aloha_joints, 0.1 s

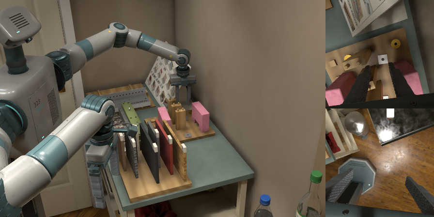R joints 109 59 -88 130 -71 97 -108, 439 -281 380, 0 0 -100, 0 -100 0, 128. L joints 91 77 -112 78 -85 70 -71, 511 684 115, -1 0 -100, 94 33 -1, 44. Torso joints 836. Base. Camera 785 -1100 1146, -18 84 -51, 98 19 -4
[1.584, 1.351, -1.951, 1.364, -1.487, 1.218, -1.232, 0.34, 1.909, 1.030, -1.542, 2.266, -1.232, 1.700, -1.880, 1.00, 0.836, 0.000, 0.000, 0.000]

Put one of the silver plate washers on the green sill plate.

[1.475, 1.308, -1.970, 1.310, -1.468, 1.087, -1.250, 0.34, 1.909, 1.031, -1.542, 2.266, -1.232, 1.700, -1.881, 1.00, 0.837, 0.000, 0.000, 0.000]
